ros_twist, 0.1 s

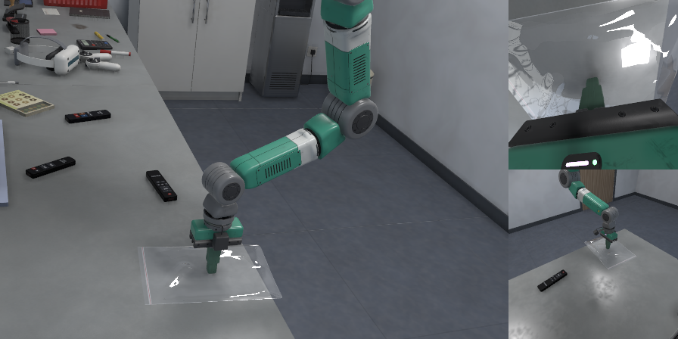R 179 -1 763, 0 0 -100, -100 1 0, 0. Base. Camera 580 1089 1612, -35 -82 -45, -93 33 14

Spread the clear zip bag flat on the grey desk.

twist: {linear: {x: 0.000, y: 0.000, z: 0.000}, angular: {x: 0.00, y: 0.00, z: 0.00}}
gripper: {position: 0.000}
cmd_vel: {linear: {x: 0.000, y: 0.000}, angular: {z: 0.00}}
